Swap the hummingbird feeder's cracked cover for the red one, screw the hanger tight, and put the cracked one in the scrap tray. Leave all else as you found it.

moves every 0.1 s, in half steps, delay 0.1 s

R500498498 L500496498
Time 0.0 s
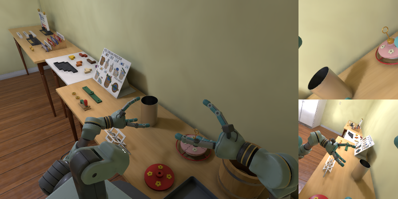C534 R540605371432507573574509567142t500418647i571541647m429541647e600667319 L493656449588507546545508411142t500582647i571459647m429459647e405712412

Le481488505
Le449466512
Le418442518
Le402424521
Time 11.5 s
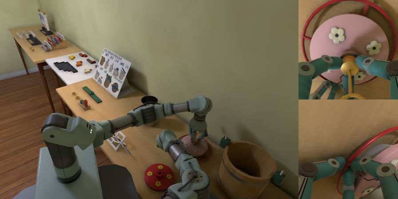C534 R551713435545582536564443551008t500487646i509506645m490506645e541651347 L569698450500600500600500495022t500521645i515490645m484491645e501657451

Rt500501499i502499500 L497496497502456500500
Rt500501500i502500501 L497496497500414500500
Rm498500501 L497496497500378500500
Rt500503499i500499500m500499500 L498496499500358500500i490506495
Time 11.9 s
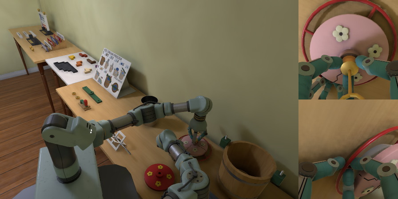C534 R551713435545582536564443551010t500486646i511507646m490506645e540651347 L569698449500600500598500518022t500521645i515490645m484491645e501656452

Rt500502499 L498496499500350500500t500491497
L498496499500348500500t500489496i488507494m513510493
Ri500499500m500499500 L498496499500348500500t500488495i486508492m514511491
Rt500501500 L497496497500346500500t500486494i484509491m516512490
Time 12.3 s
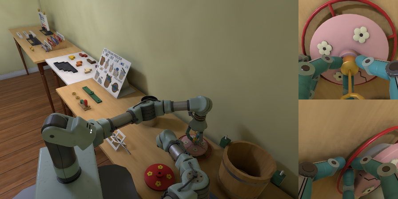C534 R551713435545582536564443551010t500486646i511507646m489507646e540651347 L569698450500600500560500580022t500521646i515491645m484491645e500652453

Ri501500500m499500500 L496496499500346500500t500487494i485509492
L496496499500346500500i486508492m515511491
L496496499500346500500
L497496497500346500500
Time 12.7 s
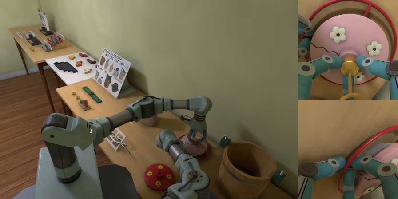C534 R551713435545582536564443551011t500486646i511507646m489507646e540651347 L569698450500600500487500599022t500521646i514491645m484491645e499649454

L499496496500346500500t500488495i487508493
L499496496500346500500
L497496497500346500500i488508493m514511491
L497496497500346500500
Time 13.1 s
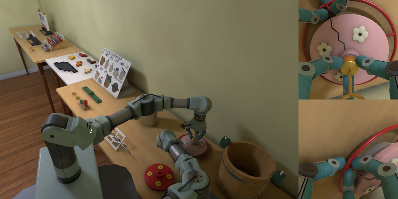C534 R551713435545582536564443551011t500486646i512507646m489507646e541650347 L569698450500600500421500562022t500521646i514491645m484491645e499645454

L497496495500346500500
L497496495500346500500
L497496495500348500500
L497496495500348500500
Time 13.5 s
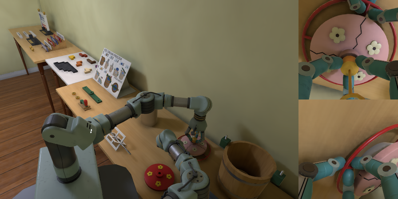C534 R551713435545582536564443551011t500486646i512507646m488507646e541650347 L569698450500600500401500489022t500521646i514491645m484491645e499641454

Rt500499500i501500501m499500501 L497496497500348500500
L497496497500346500500
Rt500499500 L497498497500346500500
L497496497500346500500
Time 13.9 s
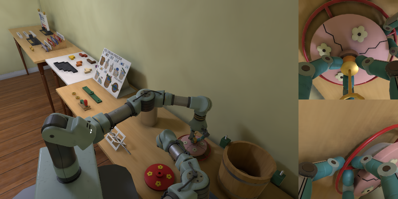C534 R551712435545582536564443551013t500486646i513507647m487507647e541650347 L569698450500600500437500423022t500521646i515491645m484491645e499637454

L497498497500346500500
L497498497502352500500t500491496i491506495m511508494e506472484
L497498497502388500500t500497499i497502499m504503499
L497496497502436500500t500501500i501500500m499500500
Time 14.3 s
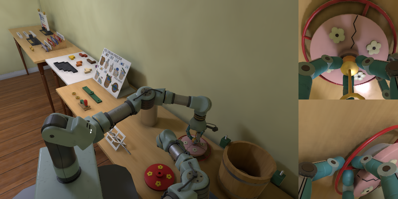C534 R551712435545582536564443551013t500485646i513507647m487507647e541650347 L569698450500600500508500400022t500521646i515491645m484491645e499633453

L497498497500510500500t500502500i501499500m498499500
L497498497500576500500t500503500i502498500m497499500
L498498499500624500500t500503500i502499500
L498498499500648500500t500501500
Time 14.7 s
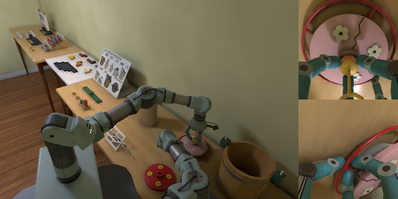C534 R551713435545582536564443551013t500486646i513507647m487507647e540650347 L569698449500600500507500400028t500524646i517489646m481489645e499631452

L498496499500658500500
Rt500499501 L498496499500662500500i502499500m499499500
L498496499500662500500t500501500i503498500m498498500
L498498499500662500500m497498500
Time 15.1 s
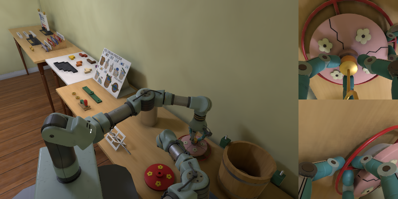C534 R551712435545582536564443551013t500486646i513507647m487507647e540650347 L569698449500600500434500425030t500524646i519488646m480489646e498636454

L498498499500662500500t500502501i503499501m497499501
L498498499500662500500m498499501e509526494
L497496497500664500500
L500496498500664500500
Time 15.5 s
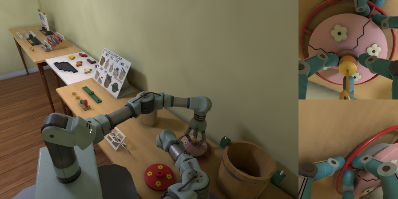C534 R551712435545582536564443551013t500486647i513507647m487507647e540650347 L569698450500600500400500497036t500526647i522487646m477487646e499641454

L499496496500664500500
L499498496500662500500
L497498497500662500500
L497498497500662498500
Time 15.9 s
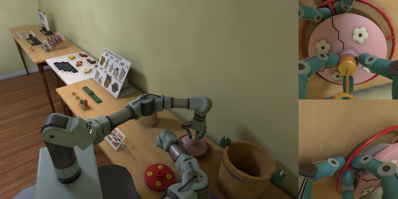C534 R551712435545582536564443551013t500486647i513507647m487507647e541650347 L569698450500600500430500571036t500526647i522487647m477487647e499645454

L498496499500662498500
L498496499500662498500
L498496499502664500500
L497498497502664500500
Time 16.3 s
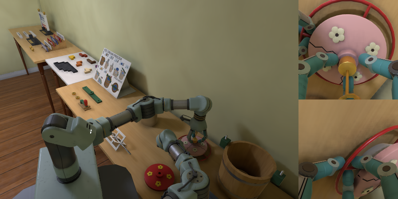C534 R551712435545582536564443551013t500486647i513507647m487507647e541650347 L569698450500600500504500600036t500526647i522487647m477487647e499649454

L497496497502664500500
L497498497500662500500
Rt500499500 L498496499500662500500
L498498499500662500500
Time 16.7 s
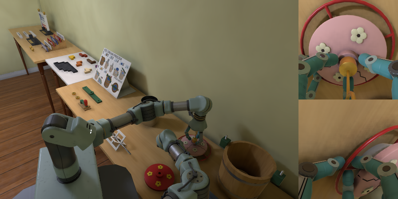C534 R551712435545582536564443551013t500486647i513507647m487507647e541650347 L569698450500600500576500565036t500526647i522487647m477487647e500653453

L498496499500662500500
L497496497500662500500t500495500i497502500m504502500
L497496497500662500500i496502500
L497496497500656500500t500494500i496502500m504502500
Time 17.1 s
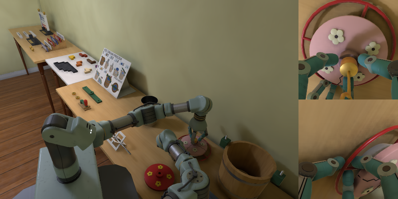C534 R551712435545582536564443551013t500486646i513507647m487507647e541651347 L569698450500600500599500488033t500524647i521488647m479488647e501657451

L497498497500618500500t500498499i498501499m502501499
Lt500493497i491505496m509505496
Lt500488495i486508493m515509493
Lt500491496i490506495m511507495
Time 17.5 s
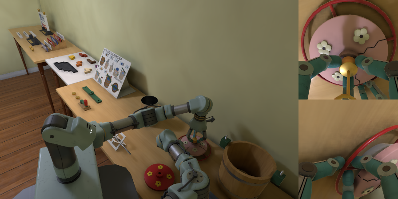C534 R551712435545582536564443551013t500486646i513507647m487507647e541651347 L569698450499600500576500435024t500520646i517490645m482490646e502660449

Lt500492497
Rt500499501 Li492505496m510505495
L497494497500494498500m510505496
L497494497500456498500
L497494497500412500500
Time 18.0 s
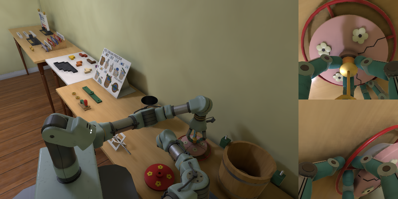C534 R551712435545582536564443551013t500486647i513507647m487507647e540650347 L569698450500600500574500433022t500519646i516491645m483490646e502660449

L497494497502372500500
L497496497500352500500
Rt500498501 L497496497500344500500
L497496497500342500500
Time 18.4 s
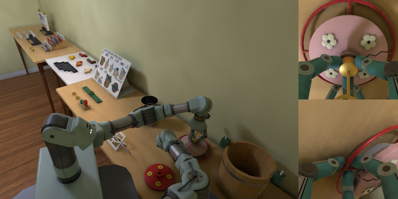C534 R551712435545582536564443551013t500486647i513507647m487507647e540650347 L569698450500600500597500477022t500519646i516491645m483490646e501658451

L497496497500340500500
L498494499500340500500
Rt500498500 L497496497500340500500
L498494499500340500500
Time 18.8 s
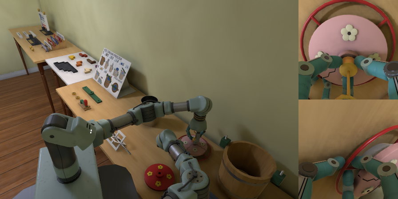C534 R551712435545582536564443551013t500486647i513507647m487507647e541650347 L569698450500600500584500554022t500519646i516491645m483490646e500654453

L497496497500340500500
L497494497500340500500
L497496497500340500500
L498496499500340500500
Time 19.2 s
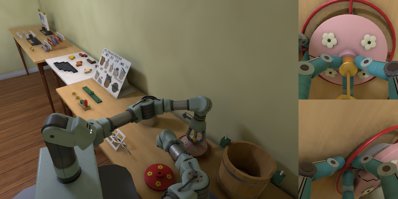C534 R551712435545582536564443551013t500485646i513507647m487507647e541651347 L569698450500600500519500598023t500519646i516491645m483490646e499650454

L498496499500340500500t500493497m509507495
Rt500499501 L498496499500340500500
L497496497500340500500
L497496497500340500500
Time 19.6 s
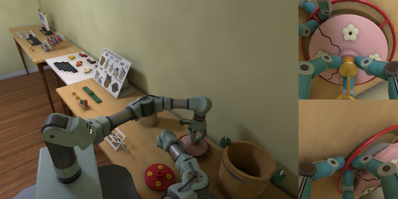C534 R551713435545582536564443551013t500485646i513507647m487507647e541651347 L569698450500600500442500582022t500519646i516491645m483490646e499646455

L497494497500340500500
L497496497500338500500
Rt500498501 L498494499500338500500
L497496497500340500500
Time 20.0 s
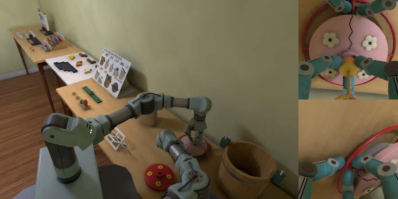C534 R551712435545582536564443551013t500486646i513507647m487507647e541650347 L569698450500600500401500515023t500519646i516491645m483490646e498642455

L499494496500340500500
L497496497500340500500
L499496496500340500500
L497496497500340500500
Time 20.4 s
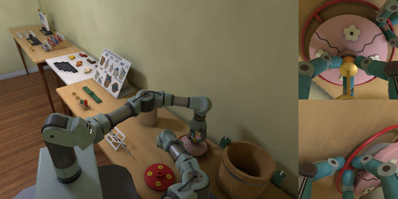C534 R551712435545582536564443551013t500486647i513507647m487507647e541650347 L569698450500600500421500438023t500519646i516491645m483490646e498638454

L497496497500340500500e508468484
L497496497500346500500t500494498i494504498m507505497
L498496499500382500500t500498499i498501499m502502499
L498496499500432500500t500501500i501500500m499500500
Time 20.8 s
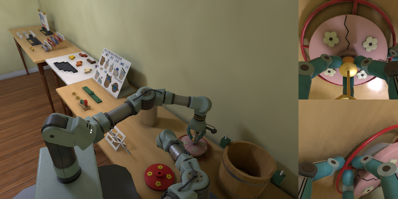C534 R551712435545582536564443551013t500485647i513507647m487507647e541650347 L569698449500600500490500400023t500519646i517491645m483490646e499633453

L498496499500510500500t500502500i501499500m498499500
L497496497500576500500t500503500i502498500m497499500
L497496497500624500500
L498498499502648500500
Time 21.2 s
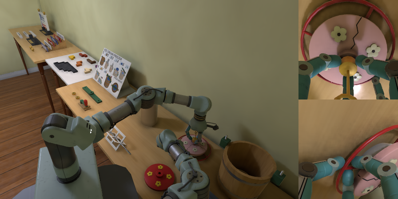C534 R551712435545582536564443551013t500485647i513507647m487507647e540650347 L569698450500600500507500400027t500522646i518489646m481489646e499632452

L498496499500658500500
L498498499500662500500t500501500i501500500m499499500
L498496499500662500500t500502500i502499500
L498498499500662500500
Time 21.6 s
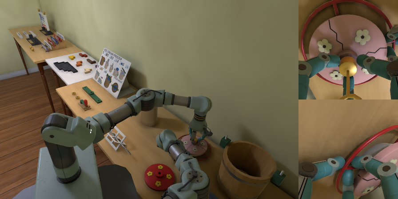C534 R551712435545582536564443551013t500485647i513507647m487507647e540650347 L569698450500600500436500423030t500523646i519488646m479488646e499637454

L498496499500662500500i502499501
L498496499500662500500
L497496497500662500500e505528495
L497496497500664498500
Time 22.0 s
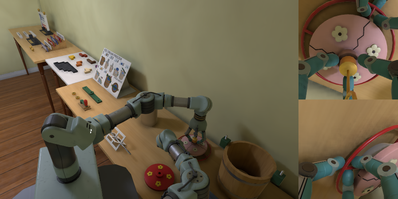C534 R551712435545582536564443551013t500485647i513507647m487507647e540650347 L569698450500600500400500494034t500525646i522487646m479488646e499642454

L497498497500664500500
L497498497500664500500
L497498497500662500500
L499496496500662500500
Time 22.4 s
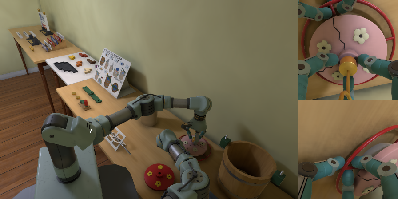C534 R551712435545582536564443551013t500485647i513507647m487507647e540650347 L569698450500600500428500570034t500525646i522487647m479488646e499645454

L498496499500662498500
L498496499500662498500
L498496499500662500500
L497496497502664500500
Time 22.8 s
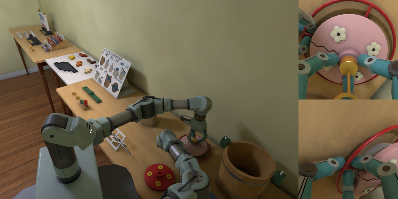C534 R551712435545582536564443551013t500485647i513507647m487507647e540650347 L569698450500600500502500600034t500525646i522487647m479488646e499650454

L497496497502664500500
L498498499502664500500
L498496499500662500500
L498496499500662500500
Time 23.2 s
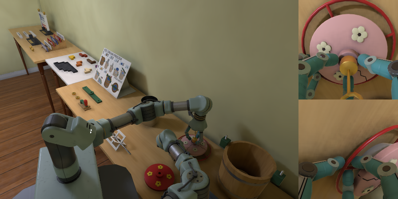C534 R551712435545582536564443551013t500485647i513507647m487507647e540650347 L569698450500600500575500566034t500525646i522487647m479488646e500654453

L497496497500662500500
L497498497500662500500t500497500i496502500m503502500
L497496497500662500500t500496500m504502500
L497498497500656500500t500496500i496503500
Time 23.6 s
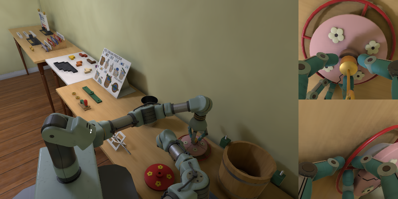C534 R551712435545582536564443551013t500485647i513507647m487507647e540650347 L569698450500600500600500491033t500525646i521488647m479488646e501658451

L497496497500618500500t500499500i497502499
Lt500494498i491505496m508505497
Lt500489495i485508492m514508493
Lt500490496i488507494m512507494
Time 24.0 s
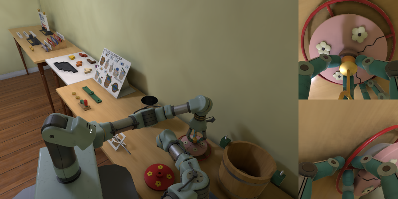C534 R551712435545582536564443551013t500486647i513507647m487507647e540650347 L569698450500600500571500429024t500521646i517490646m483491646e502661449

Li490507495m511505495
Lt500492497m510505495
L497494497500494498500t500493497
L497494497500456500500i491506495m509505495
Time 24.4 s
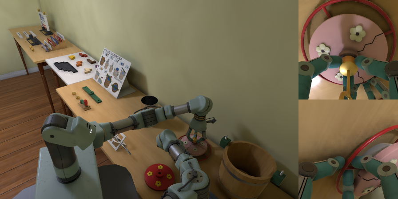C534 R551712435545582536564443551013t500485647i513507647m487507647e540650347 L569698450500600500569500427023t500520646i517490646m483490646e502661449

L497494497500410500500
L497494497500372500500
L497494497500350500500i489505495m509506495
L498496499500342500500t500491496i488505494m510507494
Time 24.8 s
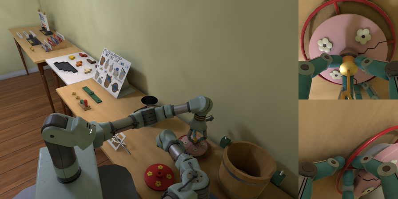C534 R551712435545582536564443551013t500485647i513507647m487507647e540650347 L569698450500600500588500452023t500520646i517491646m484490645e502659450

L497494497500340500500i487506494m511508494
L497496497502338500500
L497494497502338500500t500491496
L498494499500338500500
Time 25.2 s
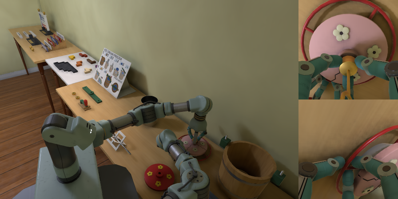C534 R551712435545582536564443551013t500485647i513507647m487507647e540650347 L569698450500600500592500539022t500520646i517491646m484490645e500654452

L498494499500338500500
L498494499500338500500
L497496497500338500500
L497494497500338500500
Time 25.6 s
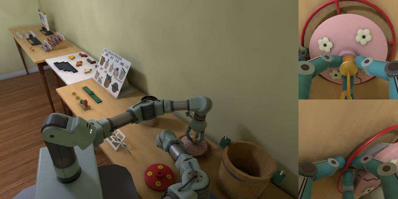C534 R551712435545582536564443551013t500485647i513507647m487507647e541650347 L569698450500600500543500590022t500520646i517491646m484490645e500651453

L497496497500338500500
L497494497500338500500
L497496497500338500500
L497494497500338500500
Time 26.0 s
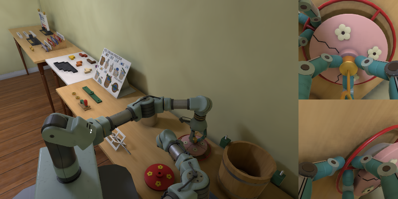C534 R551712435545582536564443551013t500486647i513507647m487507647e541650347 L569698450500600500464500593022t500520646i517491646m484491645e499647454

L497496497500338500500i487505494m510508494
L498494499500338500500
L497496497500338500500
L498494499500338500500
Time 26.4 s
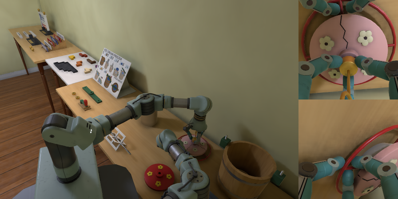C534 R551712435545582536564443551013t500485647i513507647m487507647e541650347 L569698450500600500407500537022t500520646i516491646m483491645e499643454

L497496497500338500500
L497496497500338500500
L497496497500338500500
L497496497500338500500e505466486
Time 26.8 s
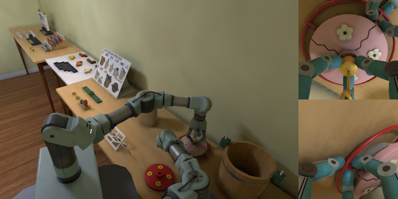C534 R551712435545582536564443551013t500485647i513507647m487507647e541650347 L569698450500600500409500458022t500520646i516491646m483491645e498639454

L497496497500338500500t500490496m512508494
L497494497500338500500
L498496499500346500500t500493497i491505496m509506495
L498496499500382500500t500498499i497502499m503502499
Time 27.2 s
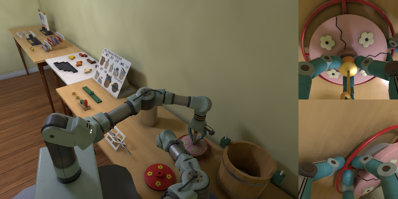C534 R551712435545582536564443551013t500486647i513507647m487507647e541650347 L569698449500600500469500405022t500519645i516490646m483491646e499634453

L498496499500432500500t500501500i501500500m499500500
L497496497502508500500t500502500i501499500m498499500
L497496497500576500500t500503500i502498500m497499500
L497496497500624500500
